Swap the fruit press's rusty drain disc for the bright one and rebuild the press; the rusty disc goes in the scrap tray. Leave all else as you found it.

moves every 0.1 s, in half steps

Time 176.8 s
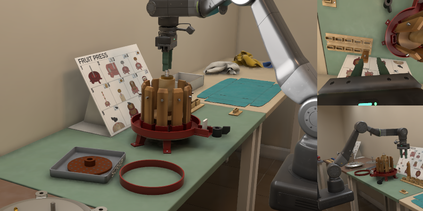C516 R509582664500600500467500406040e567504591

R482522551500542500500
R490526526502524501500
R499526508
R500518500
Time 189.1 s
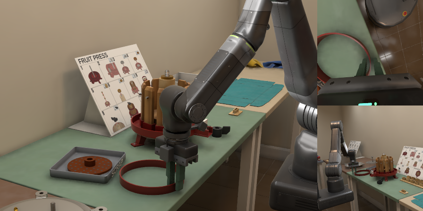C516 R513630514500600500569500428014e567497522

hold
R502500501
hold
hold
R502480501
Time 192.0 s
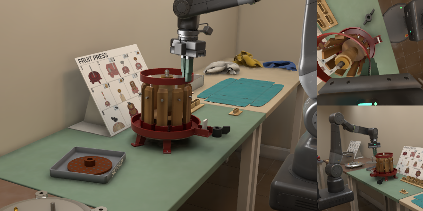C516 R523577594501600500569499428004e599482554

R501508498
R500500500
R500498500
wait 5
R501496498503500503500
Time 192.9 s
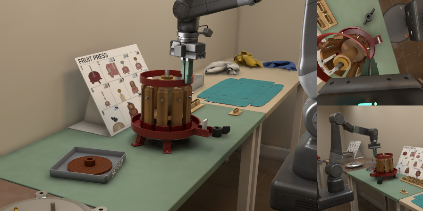C516 R523578594500600500569499428004e598482554

hold
hold
hold
R503498499
R503500499
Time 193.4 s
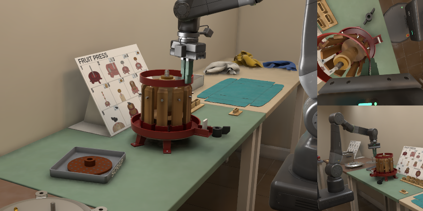C516 R523578593500600500569501428004e599482554

R504504499
R504506499
R503508499
R501506498
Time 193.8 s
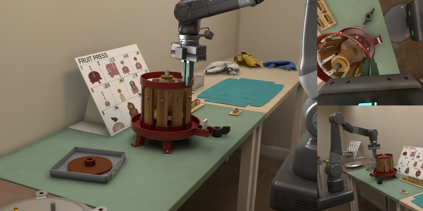C516 R524580593500600500569500428004e598482554

R503506497
R503506497
R503506497
R503506499
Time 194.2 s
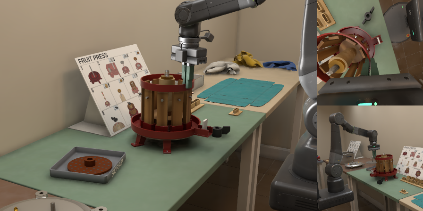C516 R524582592500600500569501428004e598482554

R502506501
R501508503
R499508502502500501500
R499508502
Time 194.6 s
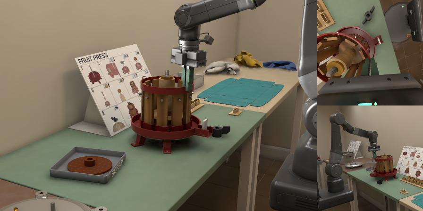C516 R524584593500600501569501428004e597482554

R497508501
R499508504
R499506504
R499506502
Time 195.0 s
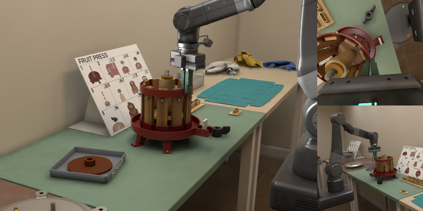C516 R523586593500600501569501428004e595483555

R501508498500500500510
R503506497500500500508
R505502498
hold
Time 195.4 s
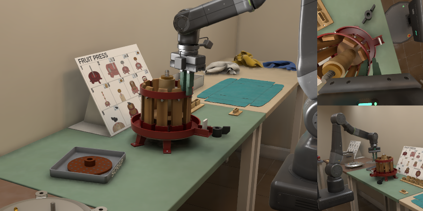C516 R524588593500600500569500428012e595483555

hold
R501498498
hold
hold
hold
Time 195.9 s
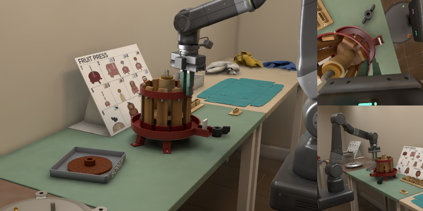C516 R524587593500600501569501428012e595483555

R502478501
R504458501500502500538
R510454502500506500500
R518462502500512500500
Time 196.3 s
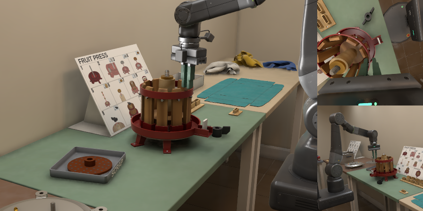C516 R525581593500600501568501426012e598482554

R535480508500526500500
R554500515500542500500
R573520527500556500500
R585534535500564500500
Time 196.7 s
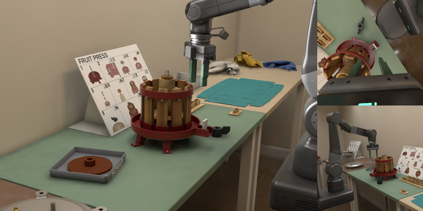C516 R535580597500600501544501410050e606481553

R584552545500562500500
R573570552500554500500
R555584558500540500500
R540590559500526500500
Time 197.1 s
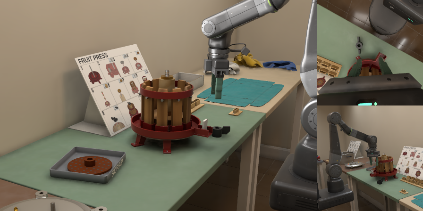C516 R551594608499600500505500400050e605481556

R526592558501514498500
R514590554501506498500
R507578539
R503562522
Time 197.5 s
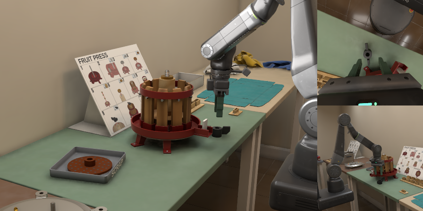C516 R554614619500600499498499400050e591486570

R500544511
R501532504
R500518500
R501508498
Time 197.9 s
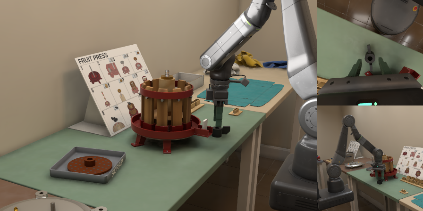C516 R554621621500600500499500400050e586489574

hold
hold
hold
R503512499
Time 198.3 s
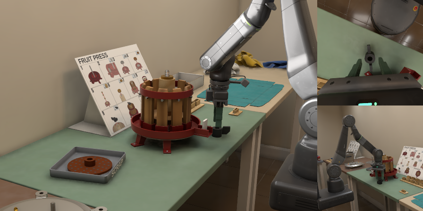C516 R554622621500600500499500400050e586489575

R502526501500498500500
R502532501
R501532498
R501530498
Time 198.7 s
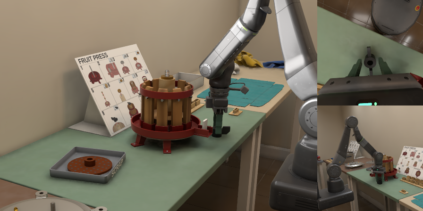C516 R555629621500600500499500400050e581492578

R501524498
R500512500
hold
hold
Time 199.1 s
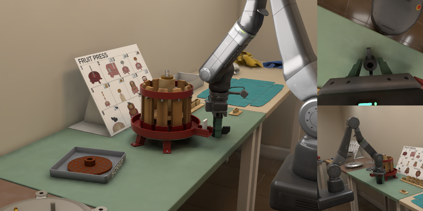C516 R554631621500600500499500400050e579493580

R503498499499500502460
R501500498500500500460
R501500498500500500460
hold
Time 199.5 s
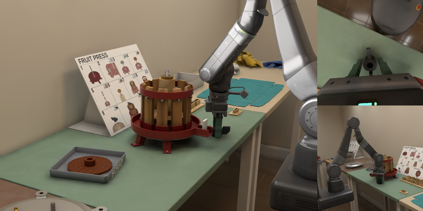C516 R554632621500600500499500400039e579493580

hold
R503498499502500501490
R503498499500500500490
R500498500500500500490
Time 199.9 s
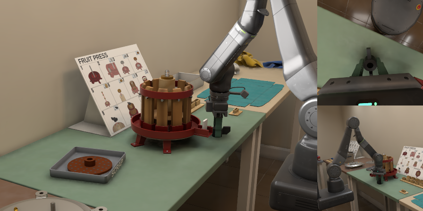C516 R555632621500600500499500400035e579493580

R500498500
hold
hold
R501476498
R499450497
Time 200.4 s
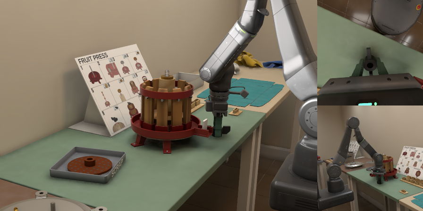C516 R554630621500600500499500400035e580492579

R497426497
R493410495
R488390493
R479376493
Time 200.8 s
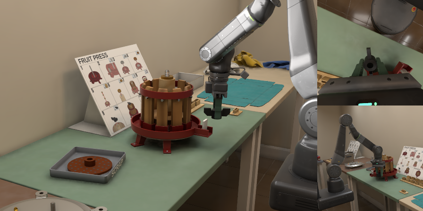C516 R553611620500600500499500400035e592486569

R472372490
R462376488
R445384487
R431392484
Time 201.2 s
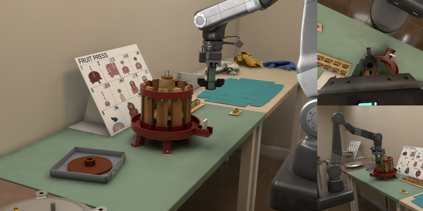C516 R544585618500600500499500400035e601482559

R416406480
R404418478
R394436476
R394452476
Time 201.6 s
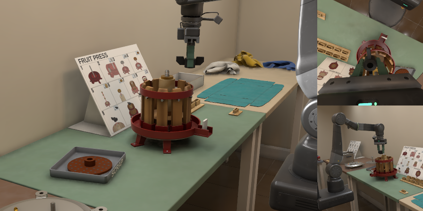C516 R524567613500600500499500400035e595483559

R409474480
R431492484
R461512490
R487524495
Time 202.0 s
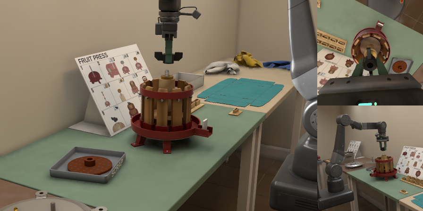C516 R508565609500600500499500400035e585486561

R499520497
R501508498
hold
hold
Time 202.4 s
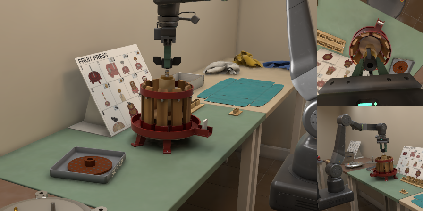C516 R508568609500600500499500400035e584487561

hold
R502500501
R502502501
R503504499
R503506499
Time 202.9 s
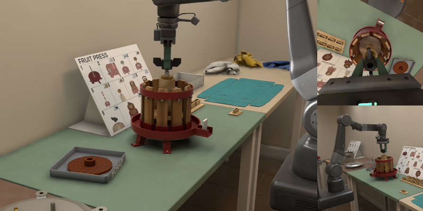C516 R508569609500600500499500400035e584487562

R503508499
R503508499
R503508499
R503508499
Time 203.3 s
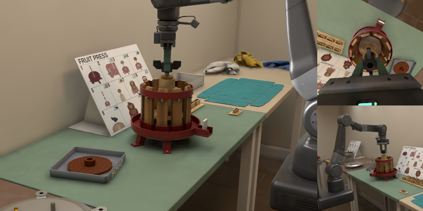C516 R508571609500600500499500400035e583487562

R503506499500514500500
R503500499500538500500
R502498501500562500500
R502500501500584500500
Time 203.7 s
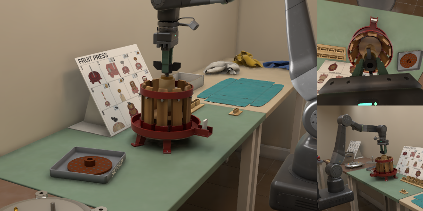C516 R508572609500600500466500406035e583487562

R502500501500598500500
R503500499500602500500
R503500499500600500500
R503500499500600500500
